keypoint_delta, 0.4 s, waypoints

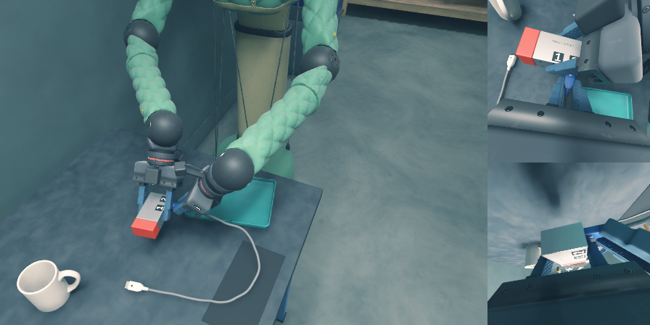R -221 667 529, -14 77 -62, 97 0 -23, 55. L -156 661 547, -64 75 16, 23 0 97, 19. Camera 784, 0 69 73, 100 0 0

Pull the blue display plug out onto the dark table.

R498500500509500499489500503 L519499494500502482508502519
